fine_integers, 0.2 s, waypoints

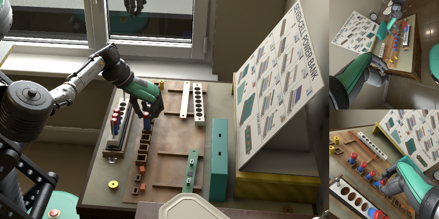R 464 28 873, 0 -1 -100, 98 21 0, 11, tips 15 32 124, 24 56 125, 6 59 125, -10 40 62, -21 39 56. L 373 361 1022, 0 0 -100, -62 78 0, 13, tips 15 -33 124, 24 -61 126, 6 -61 125, -10 -41 66, -22 -39 59. Base. Camera 626 -1024 1714, -8 79 -61, 99 11 0
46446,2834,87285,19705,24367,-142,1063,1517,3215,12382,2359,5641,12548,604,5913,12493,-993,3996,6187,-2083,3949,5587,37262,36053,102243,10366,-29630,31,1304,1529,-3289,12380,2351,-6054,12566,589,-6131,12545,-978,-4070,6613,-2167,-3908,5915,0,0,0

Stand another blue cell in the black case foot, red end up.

44948,2881,90152,19812,24282,-145,0,1578,4064,12126,2262,5185,12380,604,5497,12307,-993,3996,5887,-2083,3949,5387,37245,36054,102264,10366,-29633,32,1328,1488,-3298,12361,2355,-6137,12570,591,-6125,12548,-979,-4074,6628,-2135,-3919,5877,3,-3,0
